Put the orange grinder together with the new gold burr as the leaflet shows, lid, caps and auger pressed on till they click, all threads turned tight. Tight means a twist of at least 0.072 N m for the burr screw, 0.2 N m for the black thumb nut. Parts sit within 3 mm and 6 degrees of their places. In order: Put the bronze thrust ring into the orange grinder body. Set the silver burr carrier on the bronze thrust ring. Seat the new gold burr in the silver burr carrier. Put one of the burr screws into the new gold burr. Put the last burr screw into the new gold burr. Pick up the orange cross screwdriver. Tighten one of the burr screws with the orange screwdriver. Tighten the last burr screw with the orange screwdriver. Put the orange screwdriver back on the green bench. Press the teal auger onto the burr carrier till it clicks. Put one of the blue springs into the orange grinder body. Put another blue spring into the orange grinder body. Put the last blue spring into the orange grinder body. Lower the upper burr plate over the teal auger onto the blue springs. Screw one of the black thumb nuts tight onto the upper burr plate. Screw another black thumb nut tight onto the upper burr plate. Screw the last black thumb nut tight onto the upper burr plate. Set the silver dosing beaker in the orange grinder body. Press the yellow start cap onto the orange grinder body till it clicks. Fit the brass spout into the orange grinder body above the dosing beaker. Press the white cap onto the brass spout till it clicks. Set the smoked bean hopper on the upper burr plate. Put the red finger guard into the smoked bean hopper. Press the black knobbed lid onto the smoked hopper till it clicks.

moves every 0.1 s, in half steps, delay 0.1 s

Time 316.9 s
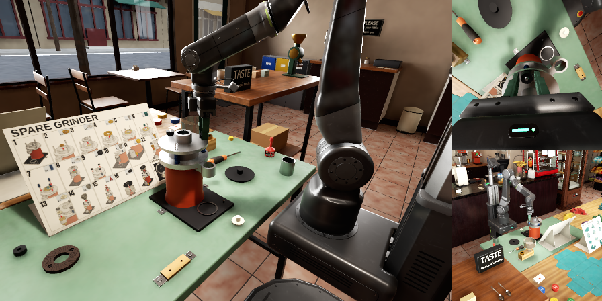C525 R488573427500600500538500407032e554460391

R502498499499384498500
R500498500499384498500
R500500500500384500500
R502500499500382500500
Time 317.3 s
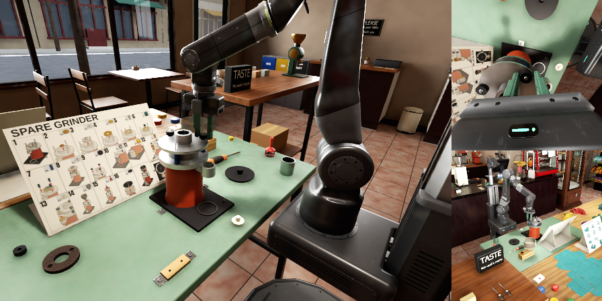C525 R488573427501600500596499471032e553460391

R502498499500382500500
R501498502500384500500
R501500502500384500500
R502500499500384500500
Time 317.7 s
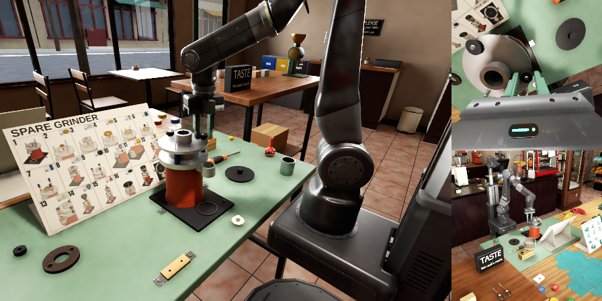C525 R488573427500600500582500557032e554460391

R502500499500384500500
R502498499500382500500
R502498499500382500500
R500500500500384500500
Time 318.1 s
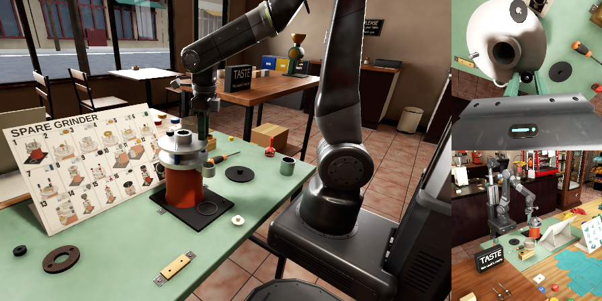C525 R488573427500600500508500600032e554460391

R500500500500384500500
R502500499500384500500
R503498501500384500500
R503498501500384500500
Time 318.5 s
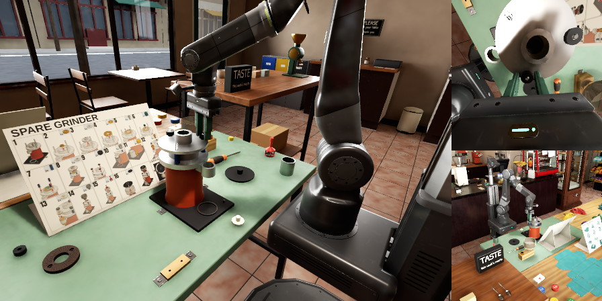C525 R488573427500600500427500569032e554460391

R500500500500382500500
R500500500500410500500
R502498499501458502500
R502498499
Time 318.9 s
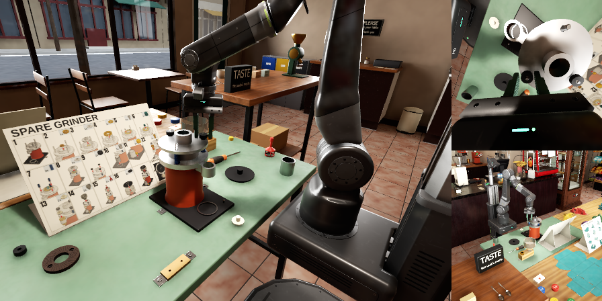C525 R488573427500600500400500495032e553460391

hold
R500500500500500500500
hold
hold
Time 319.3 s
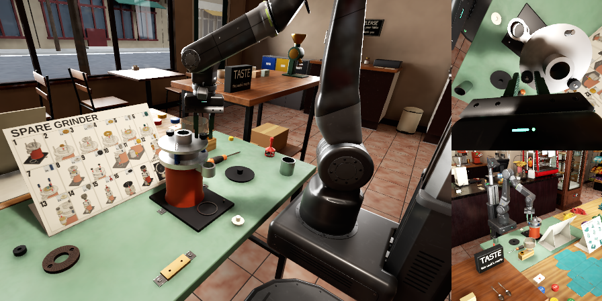C525 R488573427499600500401499490032e554460391

R502500499500500500468
hold
hold
hold
hold
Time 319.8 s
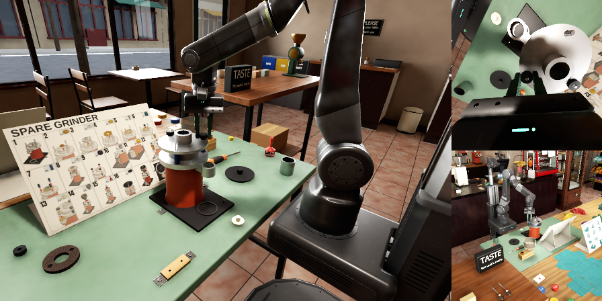C525 R488573427499600500401499490024e554460391

hold
R503498501499528498500
R503498501499574498500
R503498501499606498500
R503498501499616498500
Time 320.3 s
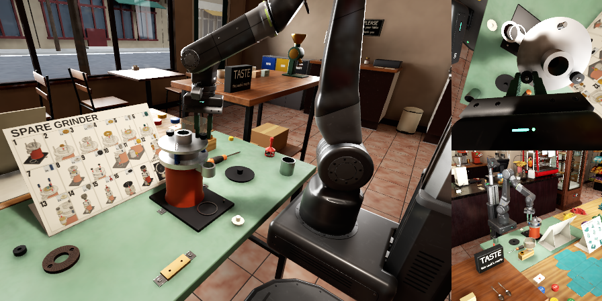C525 R488573427499600500404499526024e554460391

R503498501499616498500
R503498501499616498500
R503498501499616498500
R503500501499618498500
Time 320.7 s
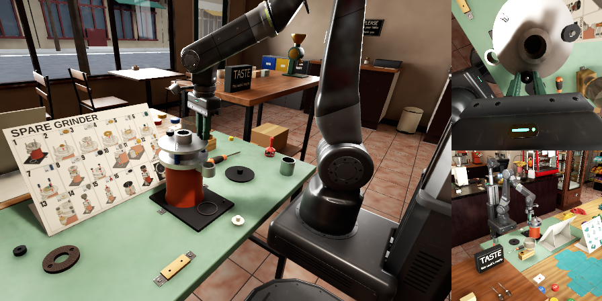C525 R487573427499600500450500586024e554460391

R503500501497618499500
R502500499497616499500
R502500499498616501500
R502500499498618501500
